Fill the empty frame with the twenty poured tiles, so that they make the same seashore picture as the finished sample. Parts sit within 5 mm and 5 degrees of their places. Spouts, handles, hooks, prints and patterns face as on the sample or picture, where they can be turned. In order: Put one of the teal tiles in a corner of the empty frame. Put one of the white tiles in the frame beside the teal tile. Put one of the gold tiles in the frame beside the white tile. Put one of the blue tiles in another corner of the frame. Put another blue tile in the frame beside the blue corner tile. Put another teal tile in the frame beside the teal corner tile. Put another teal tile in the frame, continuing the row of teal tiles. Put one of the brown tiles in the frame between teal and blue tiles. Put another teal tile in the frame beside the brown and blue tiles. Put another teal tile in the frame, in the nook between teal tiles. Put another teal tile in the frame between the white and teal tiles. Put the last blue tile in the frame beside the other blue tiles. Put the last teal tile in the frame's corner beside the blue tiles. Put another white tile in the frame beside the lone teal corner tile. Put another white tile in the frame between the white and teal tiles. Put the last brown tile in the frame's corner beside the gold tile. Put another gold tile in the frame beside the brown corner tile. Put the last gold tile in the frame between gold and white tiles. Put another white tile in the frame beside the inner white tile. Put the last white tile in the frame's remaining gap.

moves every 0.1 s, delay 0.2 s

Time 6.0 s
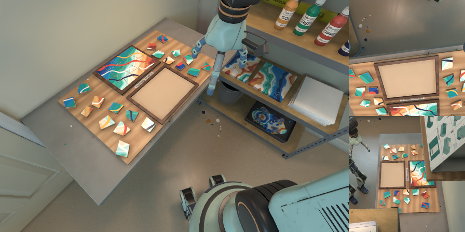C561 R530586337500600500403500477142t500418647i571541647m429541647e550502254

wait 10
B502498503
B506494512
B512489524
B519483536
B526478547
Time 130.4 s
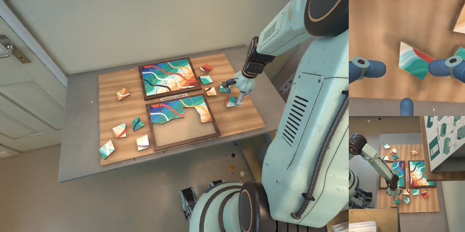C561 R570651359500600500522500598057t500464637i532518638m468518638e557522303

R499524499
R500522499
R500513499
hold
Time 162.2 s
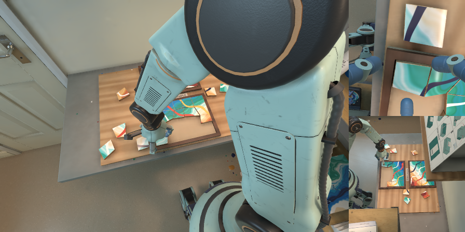C561 R480655309500600501526499597068t500458644i536521644m464521644e518517283

R469504498499548501500
R471507498500545501500
R479511498500534500500
R486512498499522500500
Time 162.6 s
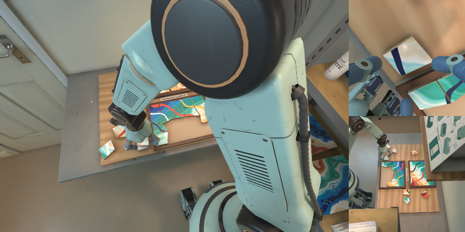C561 R468656308500600500578500563068t500458644i536521644m464521644e512520284

R493508499500511501500
hold
hold
R501500501500500500500
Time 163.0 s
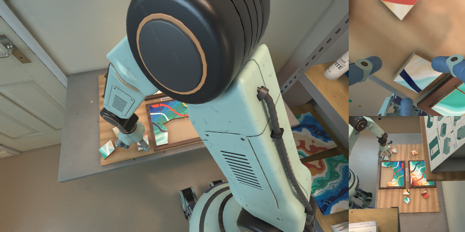C561 R463660307500600500592500539068t500458644i536521644m464521644e506524285

R500501501
R500504500
R500507499
R500510500
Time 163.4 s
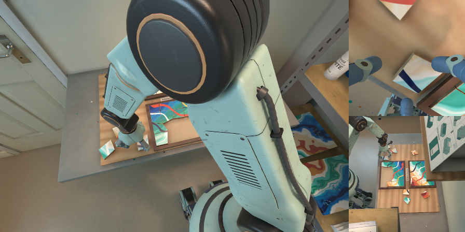C561 R463660307500600500592500538068t500458644i536521644m464521644e506524285

R500510500
R501507500
R501504500
hold
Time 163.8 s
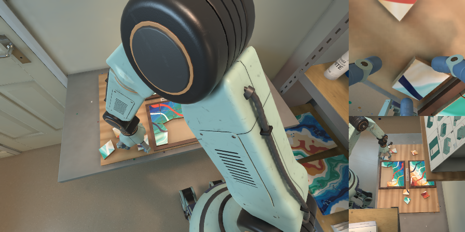C561 R463664307500600500592500539068t500458644i536521644m464521644e504526287

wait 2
Rt500506495i490494489m510494489
R501499500t500511490
Rt500511490i493496493m507496493
Rt500506499i498501504m502501504
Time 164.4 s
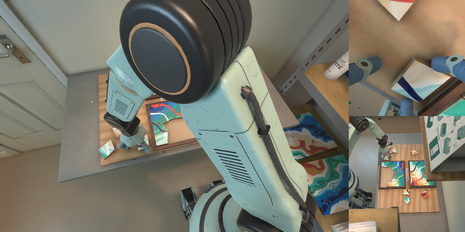C561 R463664307500600500592500539064t500459644i534520642m466520642e504527287

Rt500498506i494499504m506499504
Rt500497507i493498503m507498503
Rt500501500i490495496m510496496
Rt500504496i489495494m511495494
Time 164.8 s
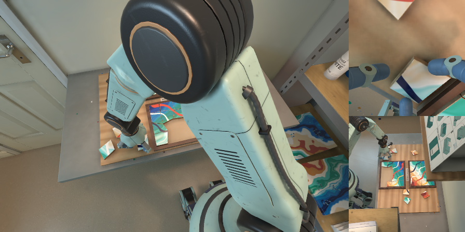C561 R463664307500600500592500539054t500467640i532517641m468517641e504526287

Rt500504496
hold
hold
Rm511499496
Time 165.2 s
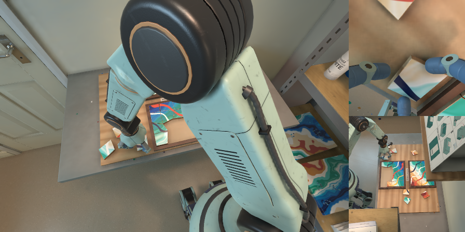C561 R463664307500600500592500539050t500471638i532514639m468513639e504526287

hold
R500498500
R500495500
R501488501500498500500
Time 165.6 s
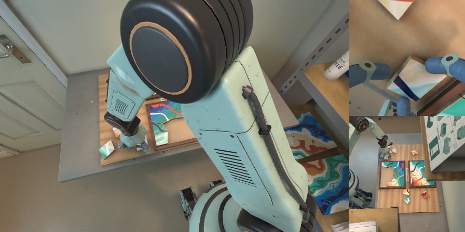C561 R463664307500600500592500539050t500471637i532514639m468513639e504526287

R504479501500493500500
R508476502500484500500
R513482503500473500500
R517490504499464500500
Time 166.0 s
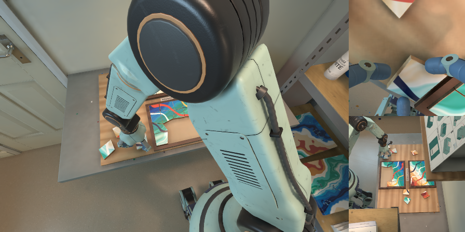C561 R464658308500600500589500546050t500471637i532514639m468513639e510522284

R521496505499457500500
R523499506500452500500
R523500505501452500500
R523500505500451500500
